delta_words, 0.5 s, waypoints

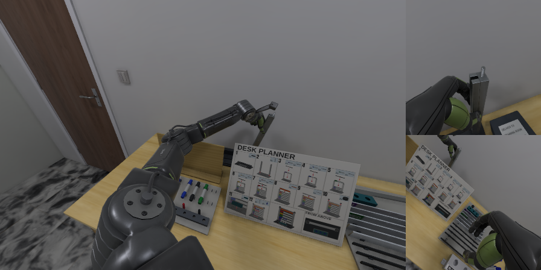R 499 250 14, 0 100 0, 22 0 98, 36, tips 15 21 124, 24 72 125, 6 73 125, -10 40 66, -22 39 60. L 304 378 633, 48 88 1, -31 18 -94, 16, tips 15 -31 124, 23 -62 125, 6 -63 125, -10 -43 56, -22 -42 51. Base. Head 58 33. Camera 617, 0 55 84, 100 0 0

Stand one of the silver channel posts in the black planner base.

R right 0 close 1t500500500i500500500m500500500r500500500l500500500 L left 11 up 1 away 21 tipnear 6 tipright 3 close 15t502476491i498511496m500512494r500500500l501501501
